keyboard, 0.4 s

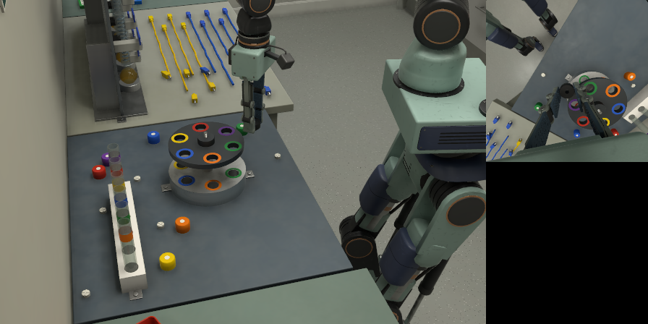R 19 696 1101, 0 100 1, -41 1 -91, 32. Camera 853, 0 59 80, 100 1 0

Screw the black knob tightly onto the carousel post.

> a83 r22 s20 q13 x32
